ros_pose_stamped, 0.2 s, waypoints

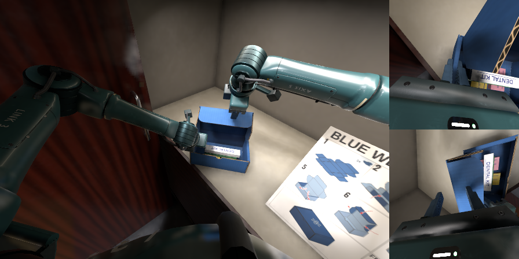R 571 -32 222, 50 0 -87, -87 1 -50, 55. L 536 102 57, 62 -1 -79, -1 -100 1, 9. Base. Head 12 42. Camera 111 17 522, 72 15 -67, 20 -98 0
right_pose: {position: {x: 0.5710, y: -0.0321, z: 0.2215}, orientation: {x: -0.680, y: 0.686, z: -0.183, w: 0.181}}
right_gripper: {position: 0.0548}
left_pose: {position: {x: 0.5365, y: 0.1022, z: 0.0575}, orientation: {x: 0.946, y: -0.005, z: 0.325, w: 0.005}}
left_gripper: {position: 0.0090}
base: {forward: 0.0000, left: 0.0000, turn_left: 0.000}
head: {pan: 0.201, tilt: 0.739}

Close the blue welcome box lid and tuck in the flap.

right_pose: {position: {x: 0.5716, y: -0.0313, z: 0.2179}, orientation: {x: -0.682, y: 0.687, z: -0.179, w: 0.175}}
right_gripper: {position: 0.0552}
left_pose: {position: {x: 0.5365, y: 0.1020, z: 0.0572}, orientation: {x: 0.946, y: -0.006, z: 0.324, w: 0.005}}
left_gripper: {position: 0.0000}
base: {forward: 0.0000, left: 0.0001, turn_left: 0.000}
